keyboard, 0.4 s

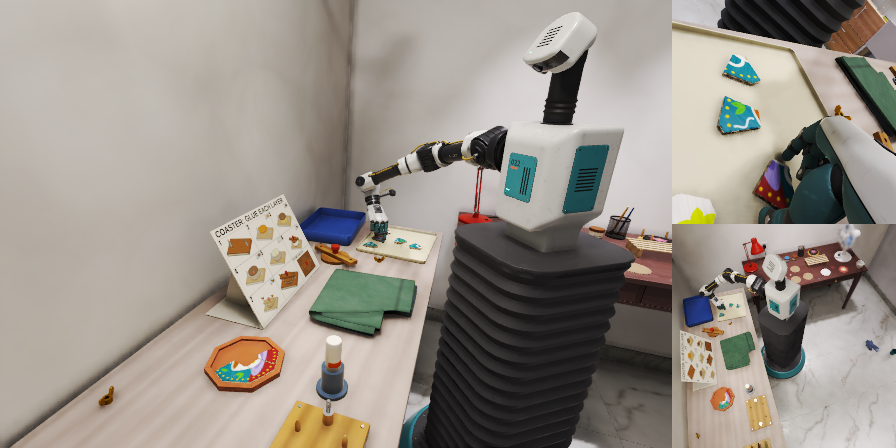R 209 569 1444, 0 100 0, 30 0 -95, 36, tips 15 12 125, 15 82 126, 6 44 74, -9 40 66, -21 39 60. Base. Camera 588, 1 34 94, 100 -4 0

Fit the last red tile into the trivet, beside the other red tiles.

> x10 thumb 0 7 0 index 0 -8 0
